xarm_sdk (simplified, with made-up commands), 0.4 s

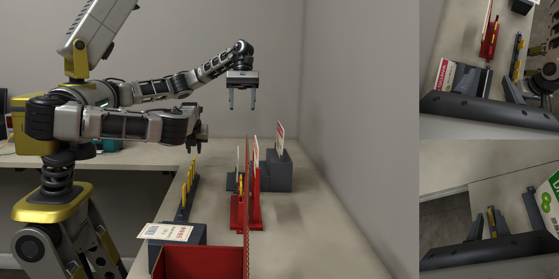R 345 297 967, 0 62 -78, 100 -1 0, 26. L 518 218 1144, 0 -46 -89, -100 1 0, 60. Base. Camera 487 -1107 1331, -6 97 -22, 100 6 0
right.set_servo_cartesian([345.5, 297.2, 967.5, -179.9, -38.4, 89.6])
right.set_gripper_position(200)
left.set_servo_cartesian([518.3, 217.6, 1144.0, -179.8, -27.5, -90.7])
left.set_gripper_position(465)
base.move(0.0, 0.0, 0.0)

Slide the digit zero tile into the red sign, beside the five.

right.set_servo_cartesian([345.6, 297.3, 949.2, -179.8, -38.1, 89.5])
left.set_servo_cartesian([518.4, 217.5, 1143.8, -179.9, -27.5, -90.6])
base.move(-0.1, 0.0, 0.0)
